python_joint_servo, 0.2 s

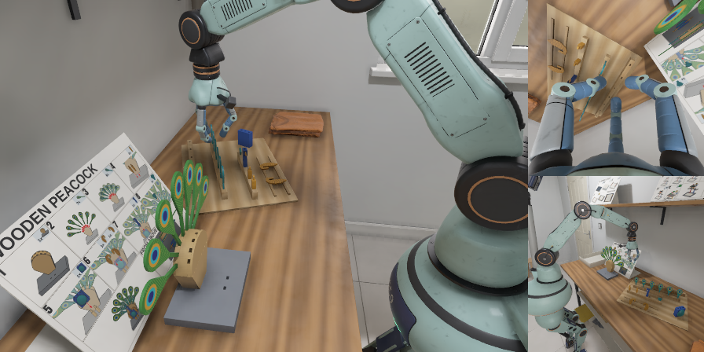R joints 27 31 76 -2 63 -43, 512 -279 250, 1 -10 -100, 96 29 -2, 32, tips 0 -25 146, 21 12 146, -21 12 146. Torso joints 283. Base. Camera 301 469 595, 9 -85 -52, -99 -11 2
arm.servo_j([0.466, 0.539, 1.328, -0.029, 1.107, -0.746])
arm.gripper.move(0.032)
arm.move_thumb(0.000, -0.025, 0.146)
arm.move_index(0.021, 0.012, 0.146)
arm.move_middle(-0.021, 0.012, 0.146)
torso.move(0.283)
base.move(0.000, 0.000, 0.000)

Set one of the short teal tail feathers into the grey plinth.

arm.servo_j([0.540, 0.668, 1.252, 0.037, 1.088, -0.883])
arm.move_middle(-0.021, 0.012, 0.147)
